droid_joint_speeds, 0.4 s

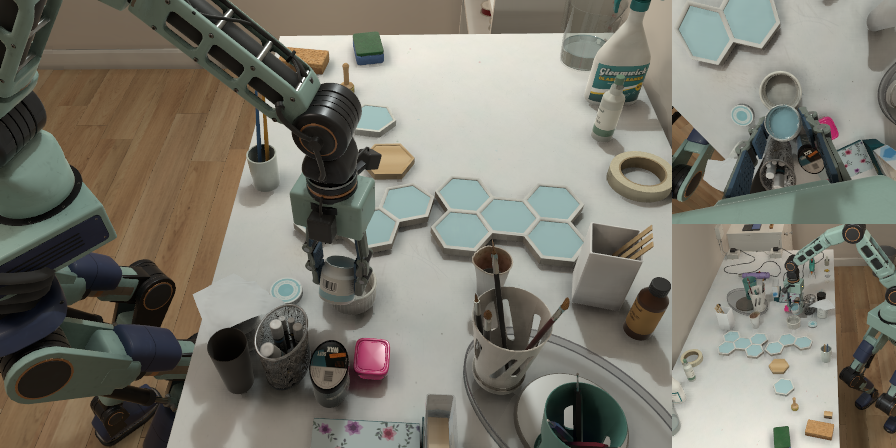R joints 59 33 1 96 -1 51 94, 302 -438 97, 0 1 -100, 47 -88 -1, 52. Torso joints 272. Camera -31 -886 800, 41 55 -73, 76 -65 -6

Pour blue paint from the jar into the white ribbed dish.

[-0.58, 0.13, -0.32, -0.11, -0.53, 0.18, 0.64, 0.68, 0.000]
